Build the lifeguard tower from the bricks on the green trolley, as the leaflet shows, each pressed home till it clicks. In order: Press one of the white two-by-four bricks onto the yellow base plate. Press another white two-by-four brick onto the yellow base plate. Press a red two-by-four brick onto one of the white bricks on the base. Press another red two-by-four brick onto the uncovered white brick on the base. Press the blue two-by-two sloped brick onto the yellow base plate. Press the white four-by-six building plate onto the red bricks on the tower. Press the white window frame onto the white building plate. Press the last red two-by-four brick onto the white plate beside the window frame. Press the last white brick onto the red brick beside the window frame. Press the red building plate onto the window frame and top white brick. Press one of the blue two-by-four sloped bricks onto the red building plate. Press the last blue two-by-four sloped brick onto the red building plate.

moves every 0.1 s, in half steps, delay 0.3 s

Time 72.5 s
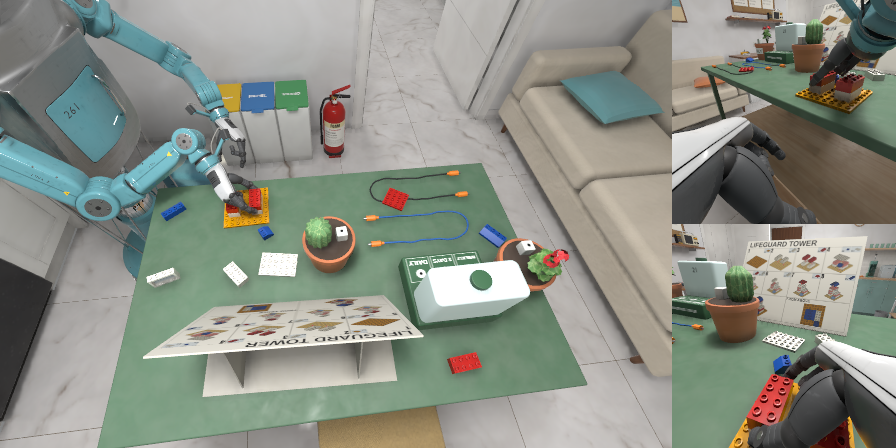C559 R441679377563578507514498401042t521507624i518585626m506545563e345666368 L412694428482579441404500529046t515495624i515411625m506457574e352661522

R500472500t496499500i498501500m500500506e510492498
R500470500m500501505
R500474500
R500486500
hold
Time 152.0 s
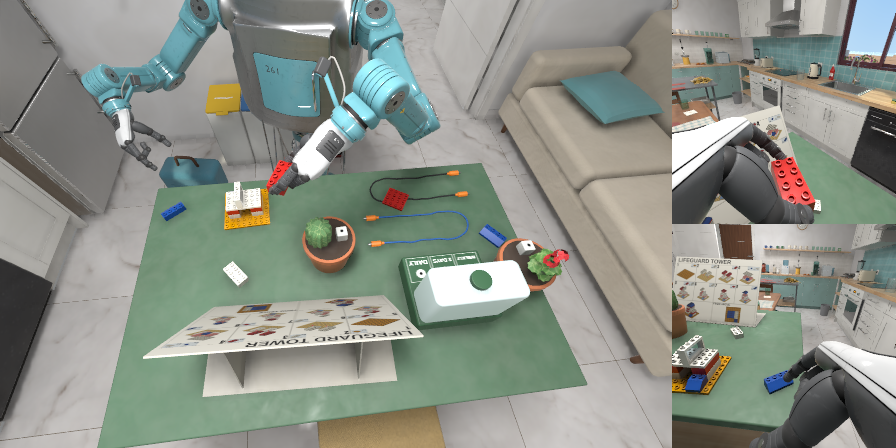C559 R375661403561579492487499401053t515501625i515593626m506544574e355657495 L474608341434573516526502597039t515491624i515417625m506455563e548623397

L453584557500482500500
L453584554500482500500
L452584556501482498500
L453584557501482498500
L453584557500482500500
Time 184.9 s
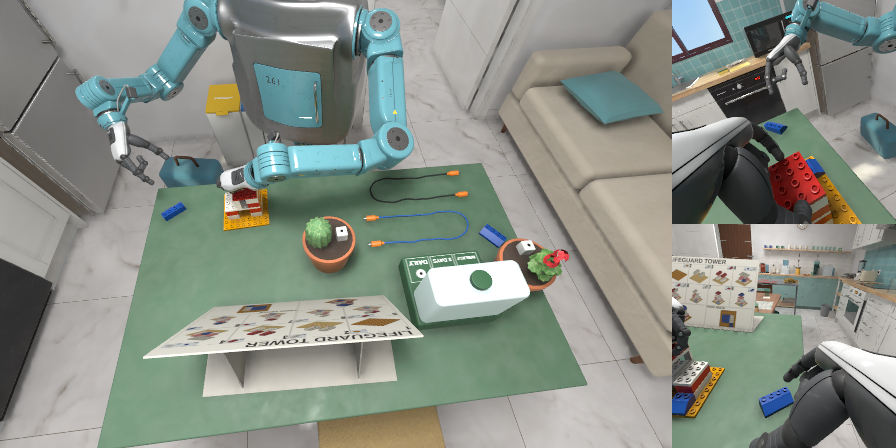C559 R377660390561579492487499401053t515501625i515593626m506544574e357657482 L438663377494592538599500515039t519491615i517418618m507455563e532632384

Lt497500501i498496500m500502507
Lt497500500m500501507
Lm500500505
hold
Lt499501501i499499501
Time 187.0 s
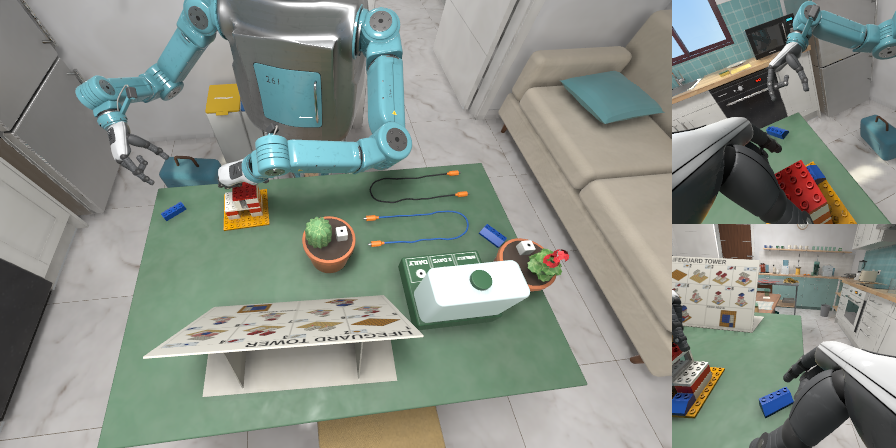C559 R377660390561579492487499401053t515501625i515593626m506544574e357657482 L438658377494592538599500515071t515512623i515396624m507456574e531632384

hold
hold
L513488498500496500500t500494501i500506501
L530478496502490501500t500488501i500506501
L558478494502480501500
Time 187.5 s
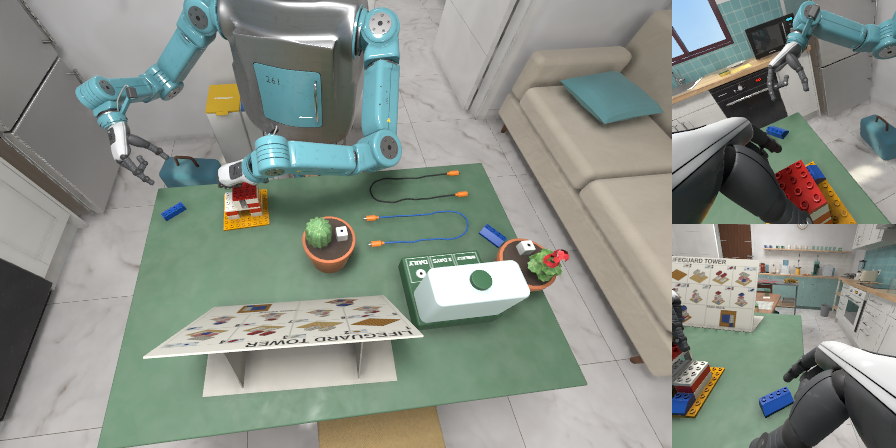C559 R377661390561579492487499401053t515501625i515593626m506544574e357657482 L438658377494592538599500515071t515512623i515396624m507456574e526640388

L582488494502472501500t500496501i500499499
L599494493503468503500e600520531
L607498492504466501500t500502498i500496498
L610500492504464501500t500498499i500496498
L610500492504464501500i500496498
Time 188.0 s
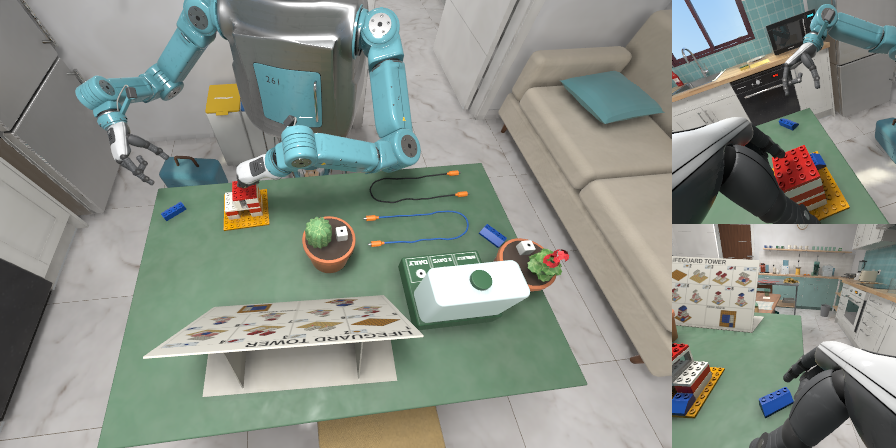C559 R377661390561579492488499401053t515501625i515593626m506544574e357657482 L452654375486592537595501532055t515501625i515407627m507456574e539641389

L610500492504464501500t500497501i500496499
L610500492503464503500t500499500i500493498
L610500492503464503500i500496498
L610500492504464501500
L610500492504464501500
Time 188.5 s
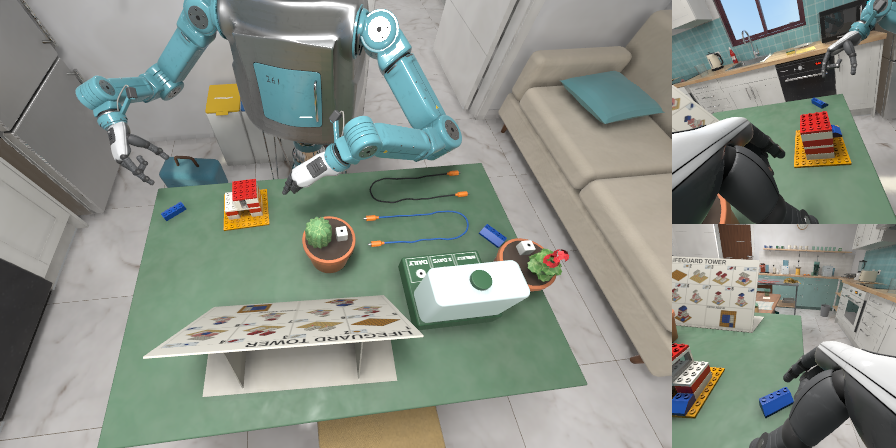C559 R377661390561579492487499401053t515501625i515593626m506544574e357657482 L481654373473590533579502561054t515500625i515406627m507456574e568642402

L604500492504466501500
L582500494503474500500i500496498
L556500496500482500500t500499500i500493498e543386542
L540502500502486501500t500494501i500498500m500500499e527348524
L538500499502486501500t500501500i500496498m500500501e502326510
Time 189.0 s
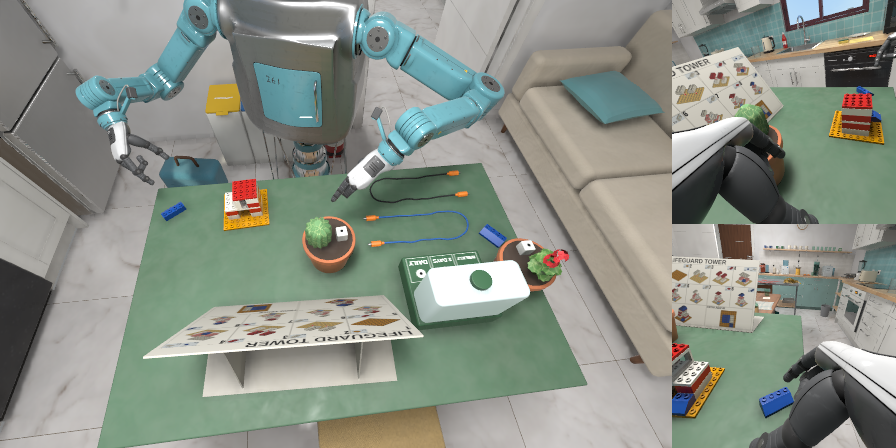C559 R377660390561579492488499401053t515501625i515593626m506544574e357657482 L509654371461589525555501583053t515500624i515407627m507456574e593626424

L546500495500484500500e491356516
L570500492500476500500i500499499e492410533
L596502493502468501500t499500500i500499500
L609502493502464501500t500494501i500505501m500500499
L610506495502462501500t500499500i500501500m499500500
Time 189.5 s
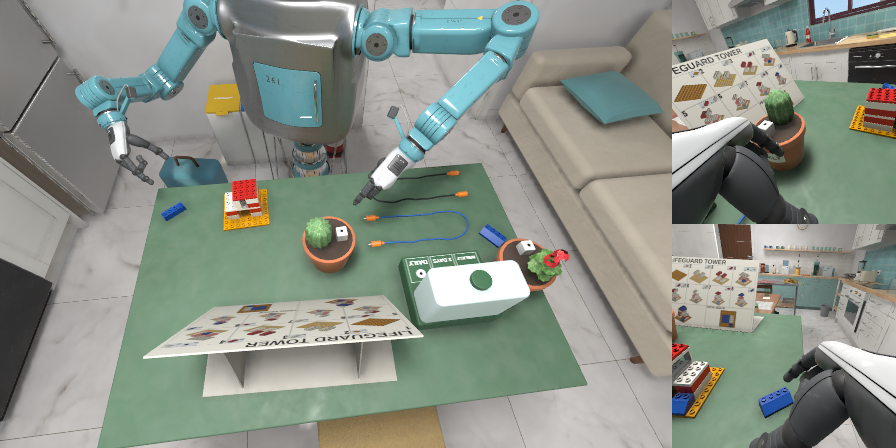C559 R377661390561579492487499401053t515501625i515593626m506544574e357657482 L521654370458588520543500590054t515499624i515404626m507457574e598590431

L610510495502462504500t500496500i500504500m500500499
L610510495502464504500t500493500i500506500m500500497
L609512496502464501500t500503500i500500499m500500501
L607512495502464501500m500500501
L606514494500464503500
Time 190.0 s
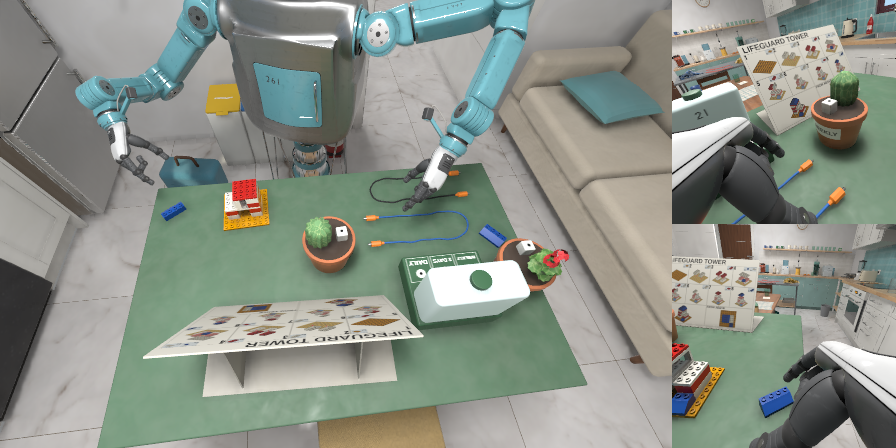C559 R377661390561579492487499401053t515501625i515593626m506544574e357657482 L549655367450587505510501599050t515496625i515407626m506456574e599580447

L607516495499464502500
L607520495500464500500
L605524495499464502500
L602530495499464502500
L600536494499464502500
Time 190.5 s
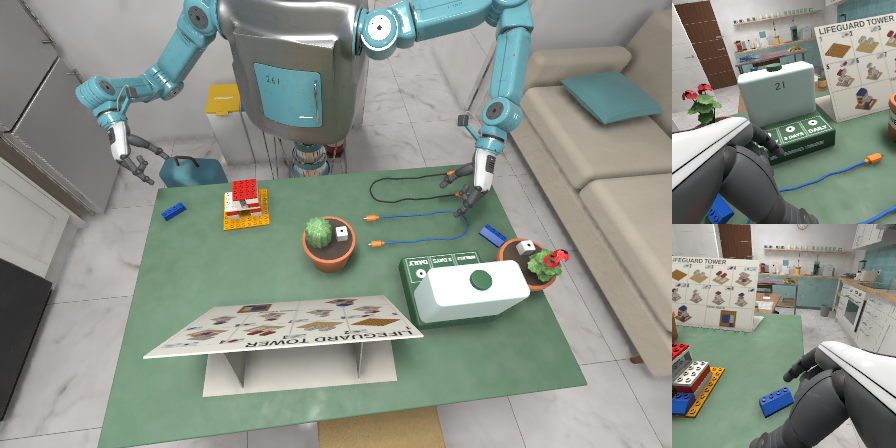C559 R377661390561579492488499401053t515501625i515593626m506544574e357657482 L577658365450586488477500597053t515500625i515406625m506456574e600583457

L599540496499464502500
L597540494497466500500
L589536495497470500500
L578532496497472500500
L558526497500478500500e504528493
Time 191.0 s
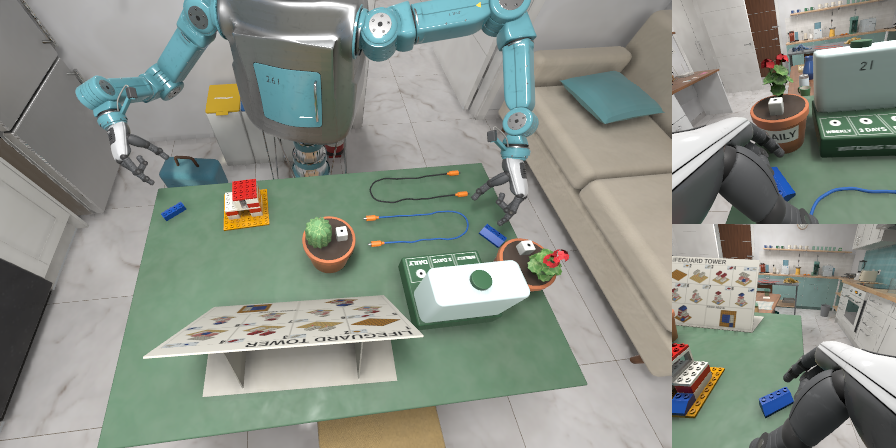C559 R377661390561579492487499401053t515501625i515593626m506544574e357657482 L605667363454584471447500585053t515500625i515406625m506456574e602589458

L541518498500484500500e502520494
L523510498
L510504501
hold
hold
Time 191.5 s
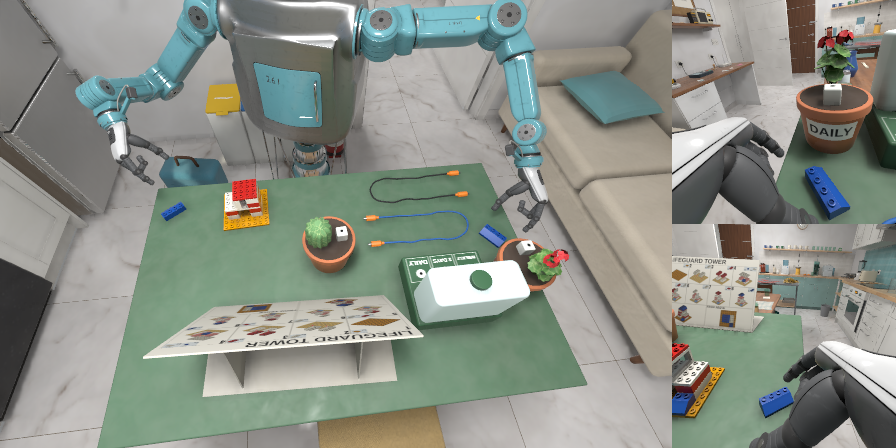C559 R377661390561579492487499401053t515501625i515593626m506544574e357657482 L621674362460583462431501573053t515500625i515406625m506456574e603598457

hold
L488506492t500497500i500505501
L478512483500498500500
L466520476t500497500i500504500
L461526472498498499500t500501500i500501500
L466530476t500496500i500504500m500500499
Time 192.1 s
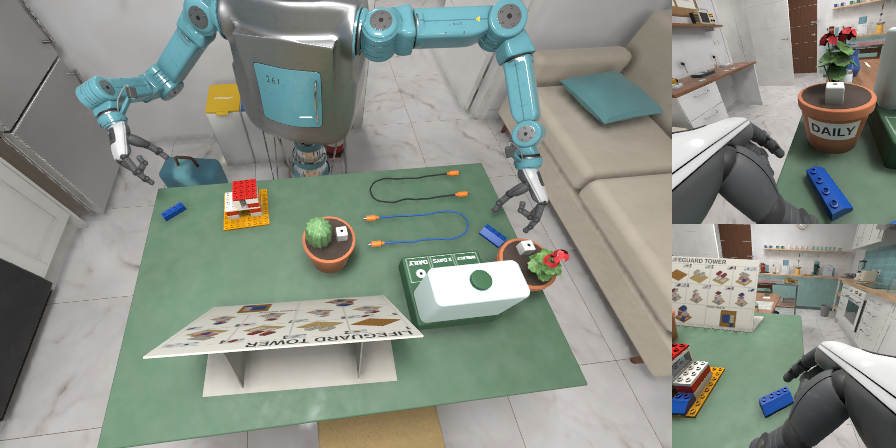C559 R377660390561579492487499401053t515501625i515593626m506544574e357657482 L620675361461583461431501572051t515499625i515408625m506456574e603598456

L476532482t500501500i499500500m499500500
L485526490t500496500i500504500m500500499
L494518495t500500499i500498500m500500501
L500508497t500498500i500502500m501500500
Lt500501500i500498500m500500501
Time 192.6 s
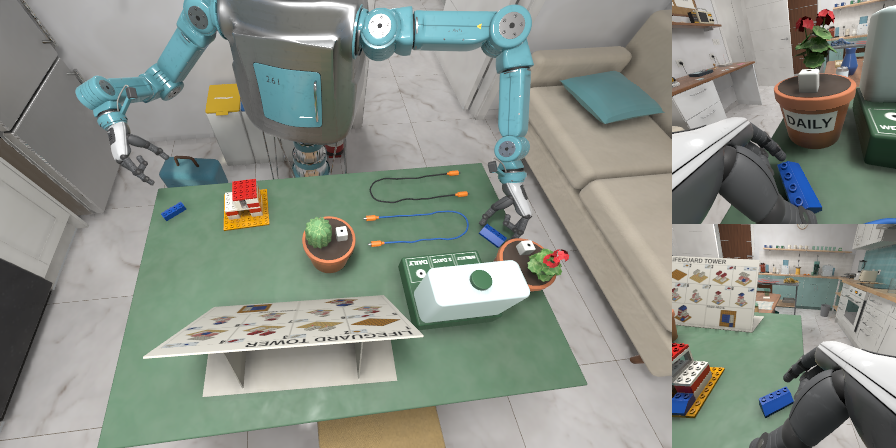C559 R377661390561579492487499401053t515501625i515593626m506544574e357657482 L612682355461583460430502572047t515496625i515413626m506456574e603597446

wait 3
Lt500495500i500504500
Lt500490500i500510500
Lt500489500i500511500
Lt500501500i500500499
Lt500497500i500502500m500500499
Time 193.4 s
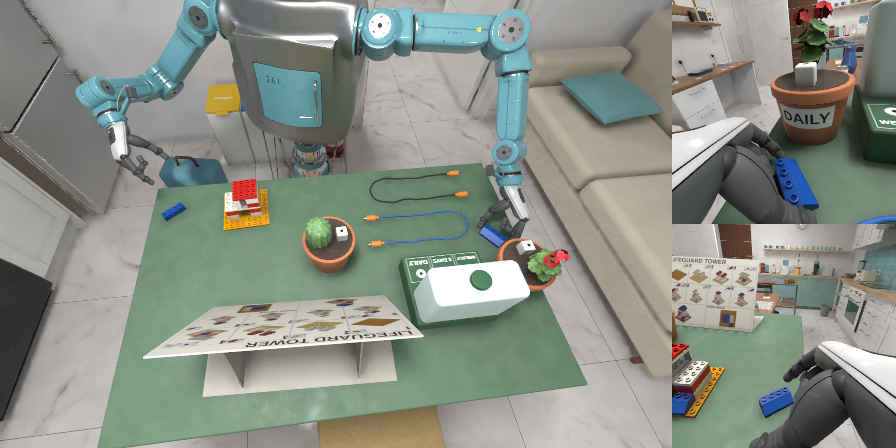C559 R377661390561579492487499401053t515501625i515593626m506544574e357657482 L612684354461583460430502572044t515494625i515414626m506456575e603599445

Lt501492500i501507500m500500497
Lt501488500i501511500
Lm500500497
Lt500488499i501512499m500500497
Lm500500497
Lm500500497
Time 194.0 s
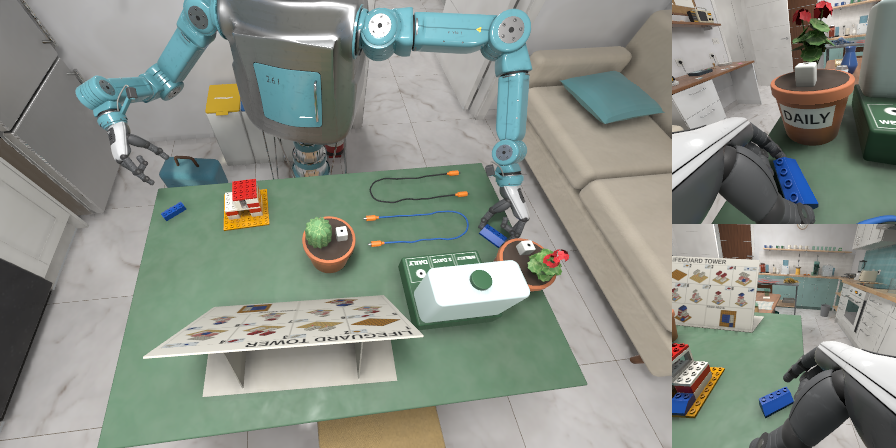C559 R377661390561579492487499401053t515501625i515593626m506544574e357657482 L612684354461583460430502572039t515490625i515417626m506456572e603599445

Lm500500497
hold
Lm500500497
hold
L500498500t501488499m500500497
L500486500
L500470500
L499456502m500499499
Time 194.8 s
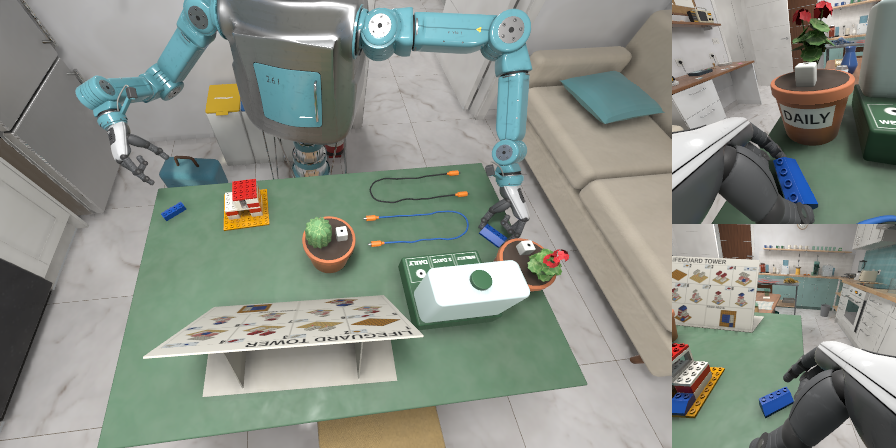C559 R377661390561579492487499401053t515501625i515593626m506544574e357657482 L612684354461583460430502572039t515491625i515417626m506456565e603599445

L499450502
L500456500
L498470499
L498486499
hold
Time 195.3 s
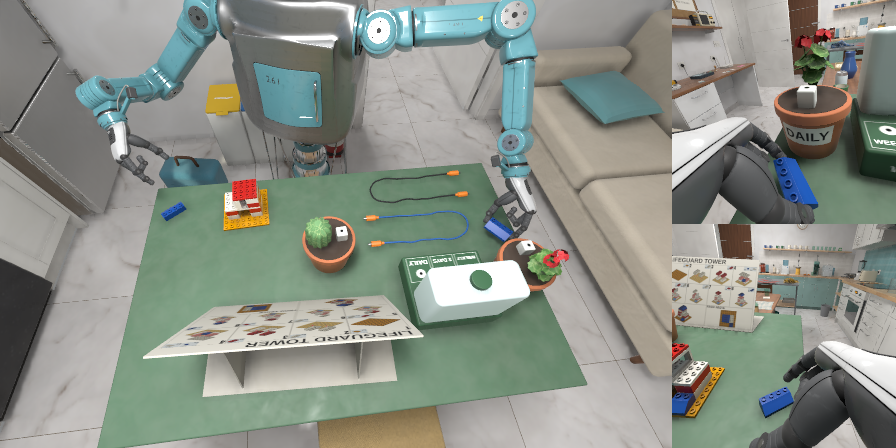C559 R377661390561579492487499401053t515501625i515593626m506544574e357657482 L612674355462583460430502572039t515490624i515417626m506455563e602591446

hold
B499499500
B491496500
L500498500 B479492500
B471489500
B472489501
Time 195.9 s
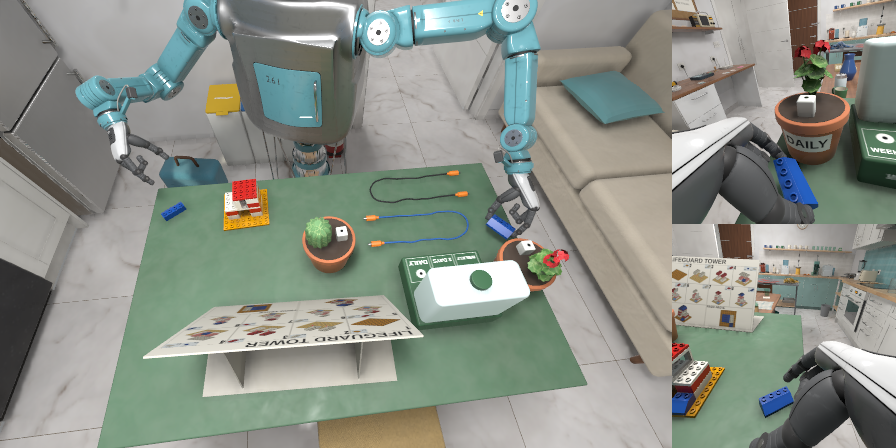C559 R377661391561579492487499401053t515501625i515593626m506544574e357657482 L611672355461583460430502572039t515490624i515417626m506455563e601588446

B484493501
hold
hold
hold
hold
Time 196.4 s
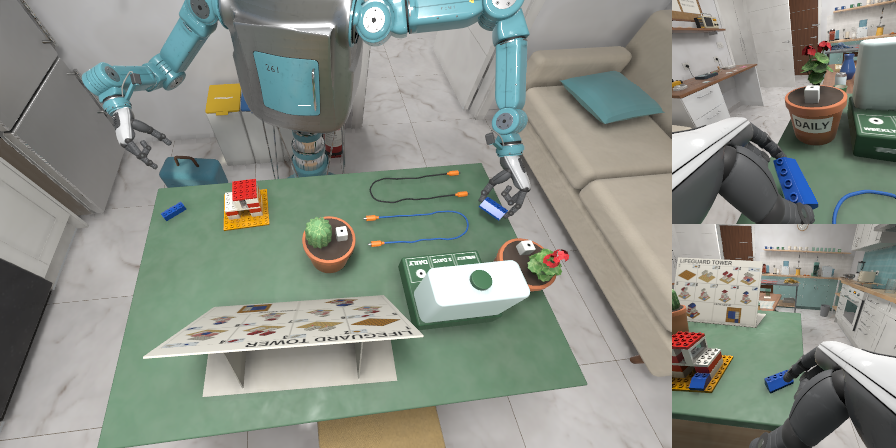C559 R375660404561579491488499401053t515501625i515593626m506544574e355657495 L610671368462583460430502571039t515490624i515417626m506455563e599588460

hold
hold
hold
hold
L482498490499506502500
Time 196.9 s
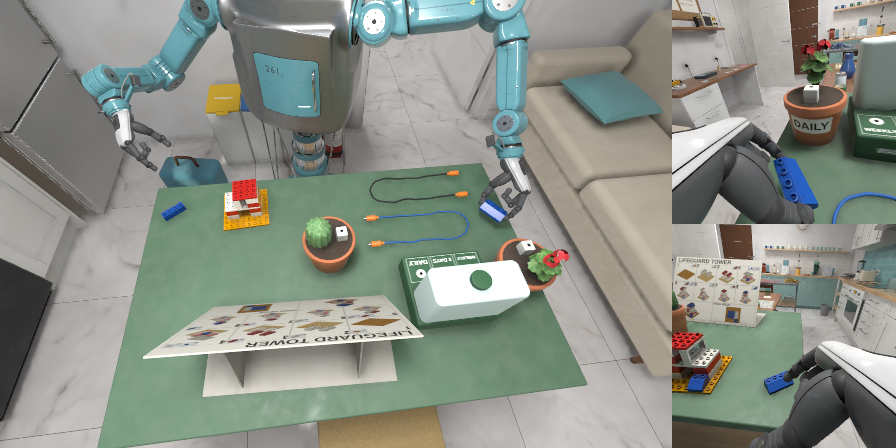C559 R375661403561579492488499401053t515501625i515593626m506544574e355657494 L610671367462583460430502572039t515490624i515417626m506455563e599588459

L464498477500512503500
L442496466499520504500
L426496460499524504500
L417490455496528505500
L415490458498528506500
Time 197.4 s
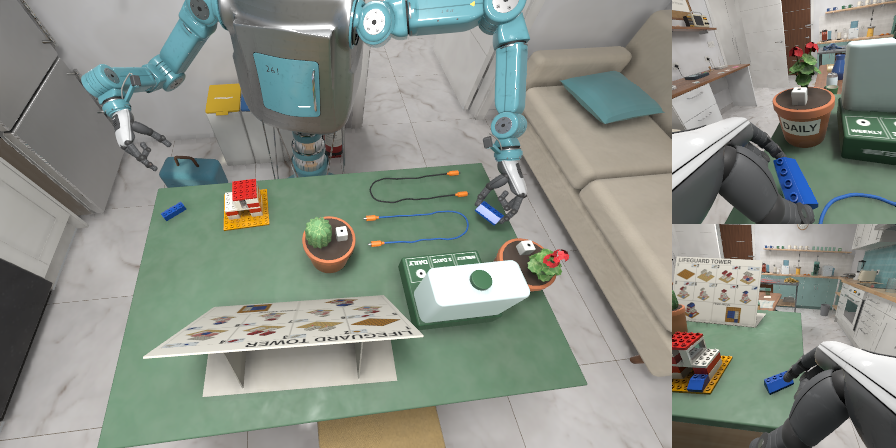C559 R375661403561579492488499401053t515501625i515593626m506544574e355657494 L605671364458583462434501576039t515490624i515417626m506455563e599589458

L413486460498528506500
L409486464496530505500
L408482466495530503500
L410478467495530503500
L411476471495530503500
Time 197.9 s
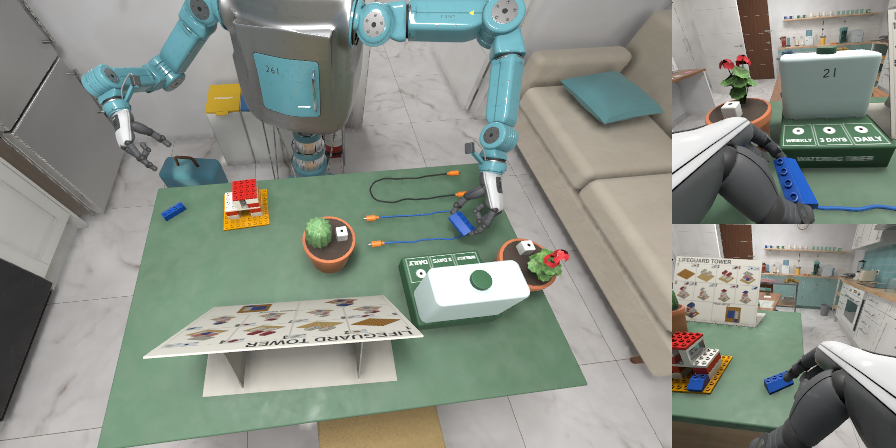C559 R375661403561579492488499401053t515501625i515593626m506544574e355657494 L582668354446580473456500590039t515490624i515417626m506455563e599594451

L410472473493530502500
L412466474492530501500
L413460475489528501500
L420450476487526500500
L434440475484524497500
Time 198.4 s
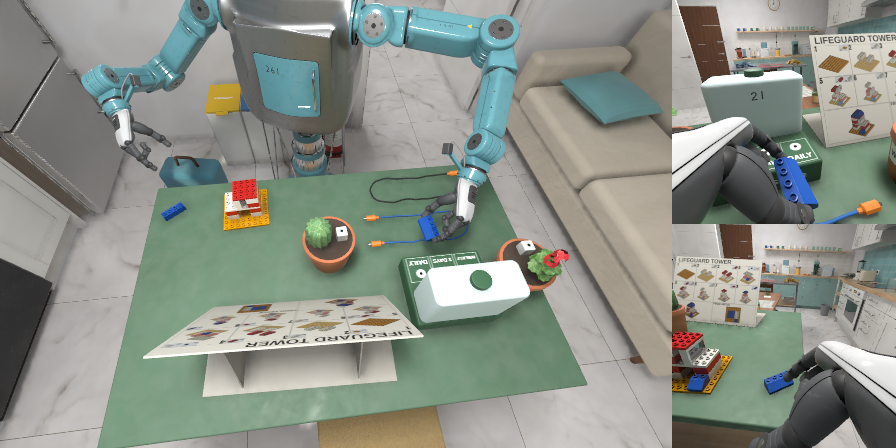C559 R375661403561579492488499401053t515501625i515593626m506544574e355657494 L558662346439578485482505598039t515490624i515417626m506455563e598603445

L478434476481510494500
L525434480481496491500
L563452491487482494500
L584476501495474496500
L594494510500470497500
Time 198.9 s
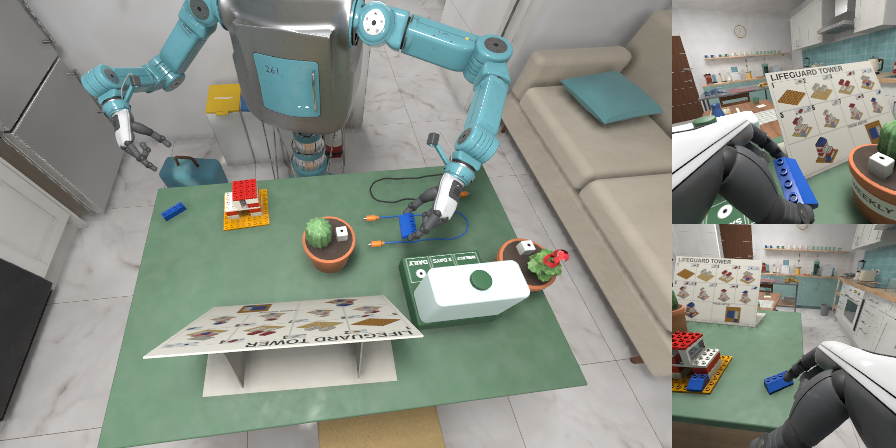C559 R375661403561579492488499401053t515501625i515593626m506544574e355657494 L544647340439578484499519598039t515490624i515417626m506455563e596611439

L596504517503470500500
L593512524504470501500e504448535
L590516530507470501500e502458534
L588520536509470502500
L587524540509470502500
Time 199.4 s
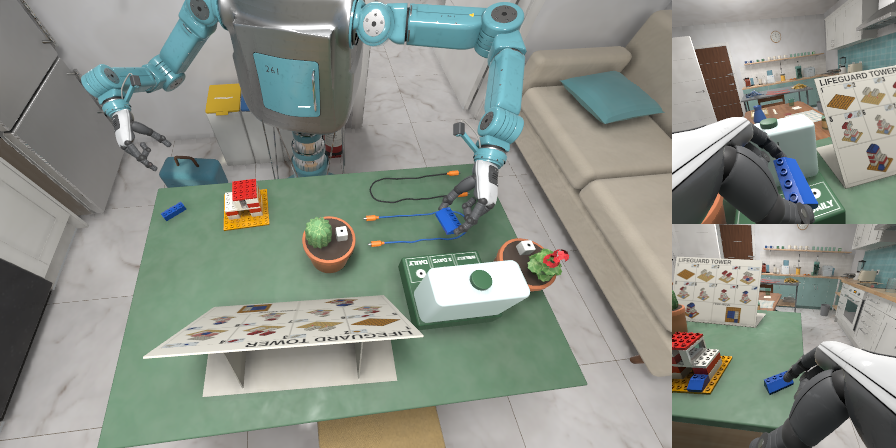C559 R375661403561579492488499401053t515501625i515593626m506544574e355657494 L567643341447579469477522595039t515490624i515417626m506455563e599597448

L586530545510472501500
L580532548511472502500
L576532553512472505500t502488499
L574532556512472505500
L565530553512474505500
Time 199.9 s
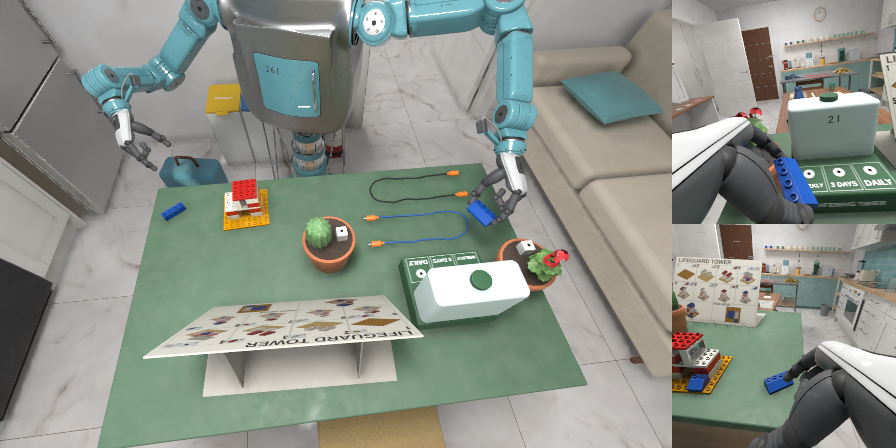C559 R375661403561579492488499401053t515501625i515593626m506544574e355657494 L592650352456581462449513585039t515490624i515417626m506455563e598585457

L553528549510478504500
L538522538509484502500
L527514526506490502500
L514508515503494500500
hold
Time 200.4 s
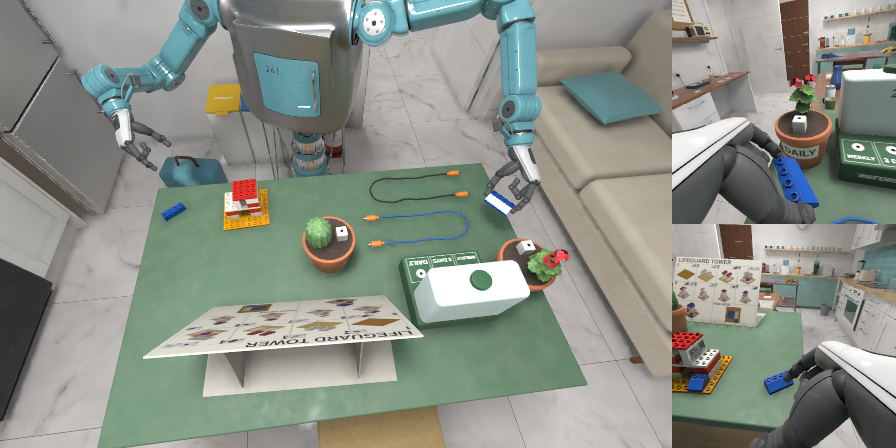C559 R375661403561579492488499401053t515501625i515593626m506544574e355657494 L607657364460583460433503574039t516490624i515417626m506455563e598581461

hold
hold
hold
hold
hold
Lt500488499
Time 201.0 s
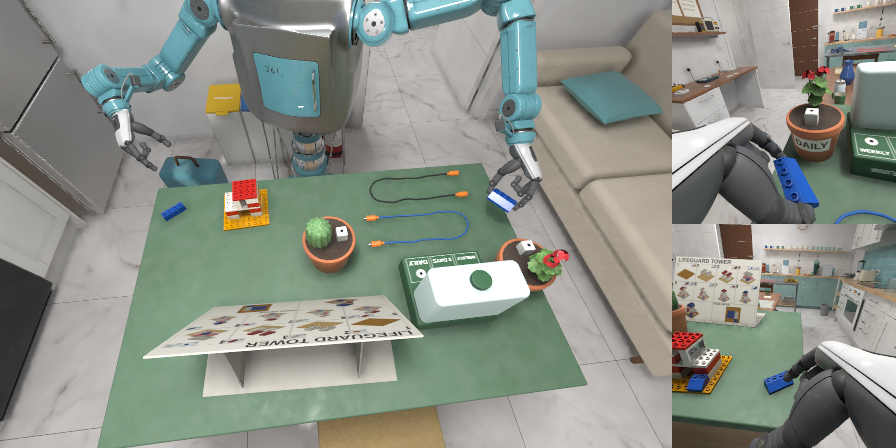C559 R375661403561579492488499401053t515501625i515593626m506544574e355657494 L610659367462583460430502571039t516490624i515417626m506455563e597579462

Le505514510
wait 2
Le508522515
hold
L496486499e507522522
L487472500500502500500e502506523
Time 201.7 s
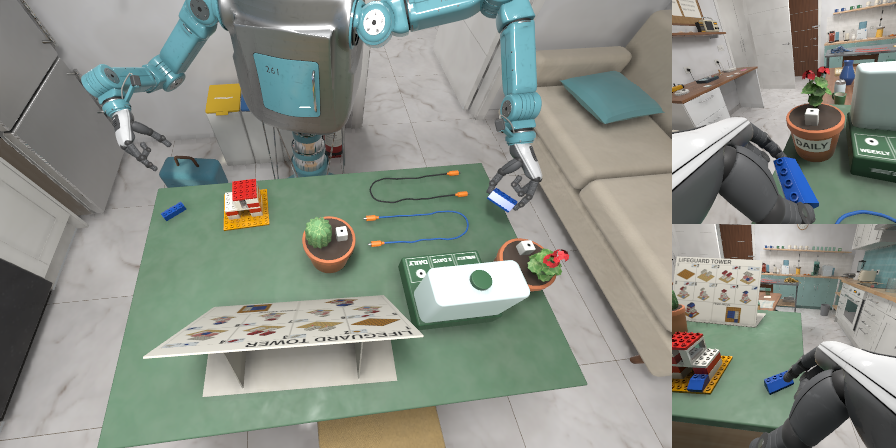C559 R375661403561579492488499401053t515501625i515593626m506544574e355657494 L610659367462583460430502572039t516490624i515417626m506455563e598581463

L460468494500504500500e496488510
L431476491502508501500
L410486488502510501500
L400494487502510501500
L395498486500510500500t499488499
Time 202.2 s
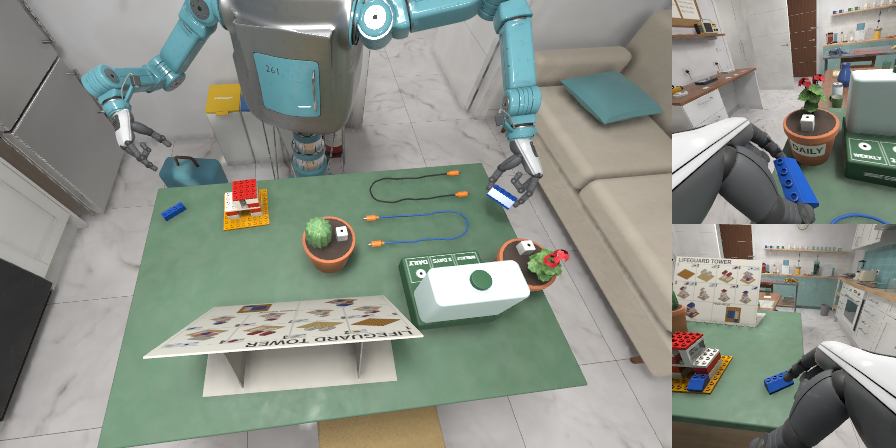C559 R375661403561579492488499401053t515501625i515593626m506544574e355657494 L606654367461583461431502572039t516490624i515417626m506455563e599584468

L394500485500510500500
L394500485500510503500
L395500486500512503500
L395500486500512500500
L395500486500510500500
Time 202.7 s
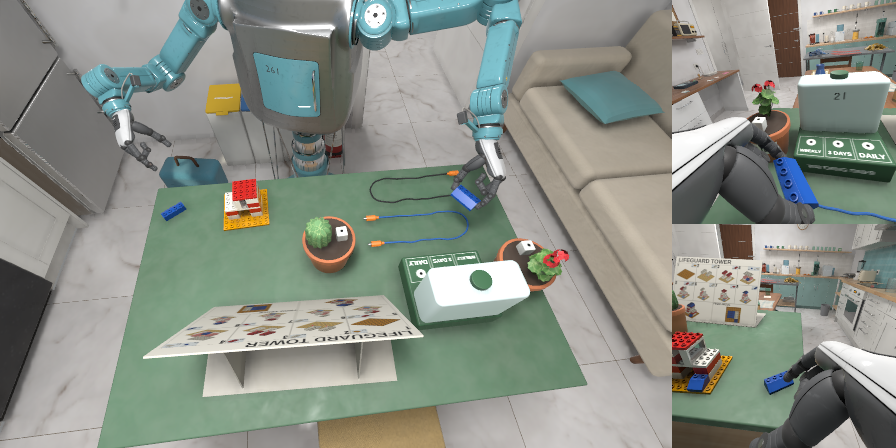C559 R375661403561579492488499401053t515501625i515593626m506544574e355657494 L580652363458584465438501578039t515490624i515417626m506455563e600588466

L395500486502510501500
L395500486502510501500
L394500488500510500500
L393500489500512500500
L393500492500512500500
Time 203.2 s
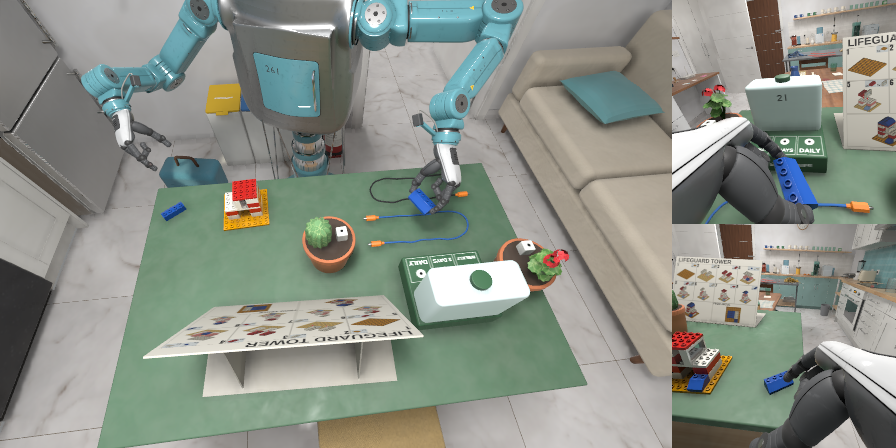C559 R375661403561579492488499401053t515501625i515593626m506544574e355657494 L552652360454583470445500584039t515490624i515417626m506455563e600597455

L395500496500510500500
L397500503499510502500
L394498509499510502500
L395498515500510500500t502488499
L396500519500510500500e444538430
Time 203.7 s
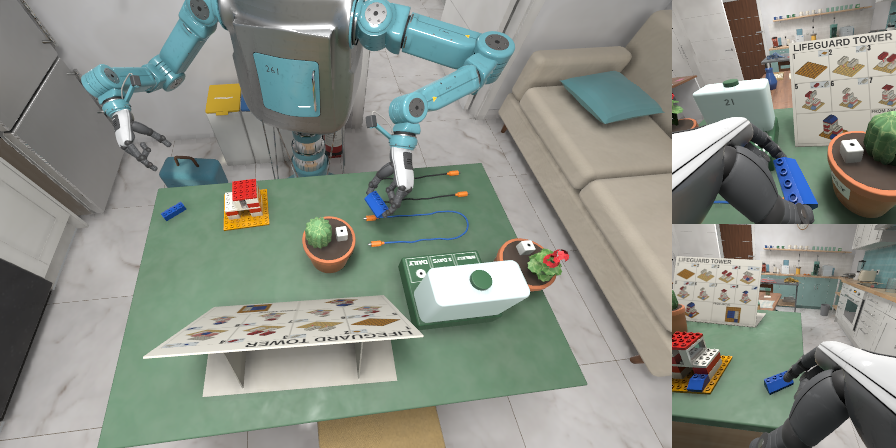C559 R375661403561579492488499401053t515501625i515593626m506544574e355657494 L524652358451584474454500589039t515490624i515417626m506455563e595610436

L397502522500510500500e437532432
L397500522500510500500
L397500522500512500500
L397500522500512500500
L398500523498510499500e413524448
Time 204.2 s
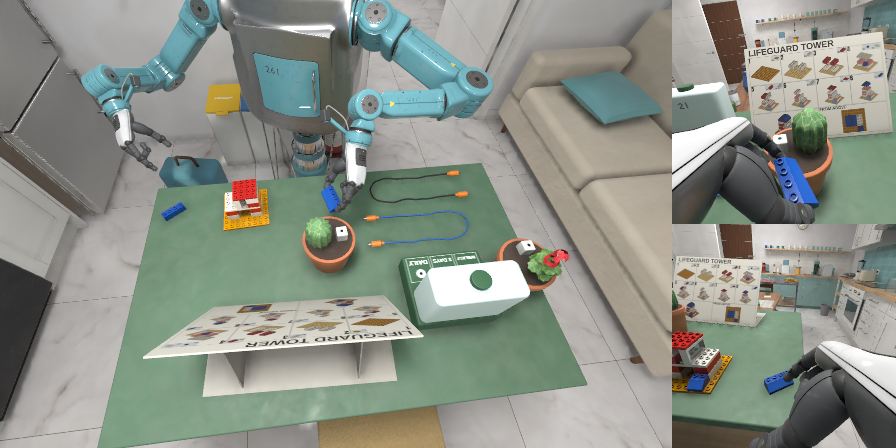C559 R375661403561579492488499401053t515501625i515593626m506544574e355657494 L496652362449583479462500592039t516490624i515417626m506455563e580621418

L397500525497510500500e409518453
L397500522499510502500e405514460
L397500522500510500500e404514467
L397500522500510500500e403510474
L398502523499510502500t500489499e405508481
